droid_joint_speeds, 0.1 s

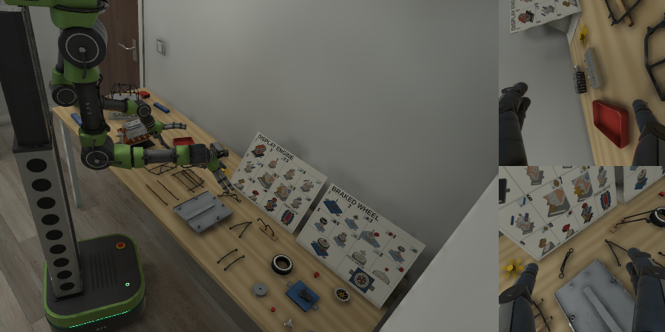R joints 7 -5 97 45 -58 67, 578 -223 191, 63 -13 -77, -21 -98 0, 126, tips 0 -75 146, 12 74 147, -12 74 147. L joints 9 -20 94 11 -51 -30, 474 213 117, 87 -24 -42, -40 16 -90, 126, tips 0 83 140, 12 -83 142, -12 -82 142. Torso joints 828. Base. Camera 63 -1285 1153, 40 69 -60, 91 -39 16

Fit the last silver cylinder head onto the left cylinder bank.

[0.00, 0.00, 0.00, 0.00, 0.00, 0.00, 0.00, 0.000, 0.000, 0.000, 0.000, 0.000, 0.000, 0.000, 0.000, 0.000, -0.39, 0.13, -0.15, 0.15, 0.11, 1.49, 0.00, 0.000, 0.000, 0.000, 0.000, 0.000, 0.000, 0.000, 0.000, 0.000, 0.000, 0.000, 0.000, 0.00]
